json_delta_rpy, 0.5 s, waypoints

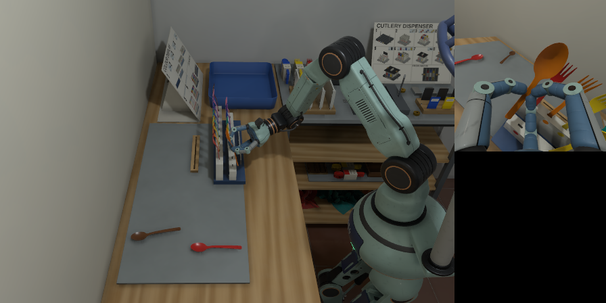R 506 -217 1030, 86 43 -26, 42 -90 -12, 6, tips 0 -14 132, 7 6 131, -7 6 131. Base. Camera 523 910 1973, -1 -76 -65, -100 -1 2

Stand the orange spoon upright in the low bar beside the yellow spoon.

{"arm": {"position": {"x": -3.5, "y": -75.7, "z": -9.9}, "rotation": {"roll": -4.5, "pitch": -10.1, "yaw": -18.4}, "grip": 0.00, "thumb": {"thumb_x": 0.0, "thumb_y": 5.1, "thumb_z": -3.0}, "index": {"index_x": -3.0, "index_y": -3.0, "index_z": -3.0}, "middle": {"middle_x": 3.0, "middle_y": -2.9, "middle_z": -3.0}}, "base": {"forward": 0.0, "left": -0.1, "turn_left": 0.0}}
